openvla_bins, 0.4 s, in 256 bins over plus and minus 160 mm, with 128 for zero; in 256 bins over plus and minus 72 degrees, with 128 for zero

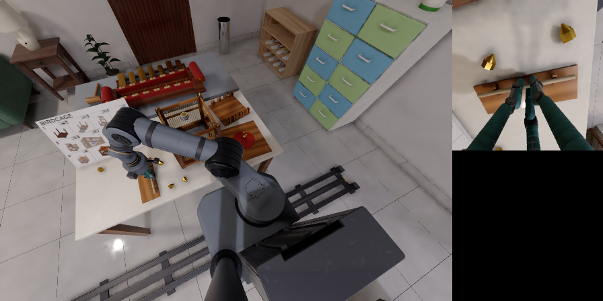R -419 145 889, 0 50 87, 82 50 -29, 16. Base. Camera 874, 0 -50 -87

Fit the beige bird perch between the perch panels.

128 127 126 128 128 128 19 128 128 128
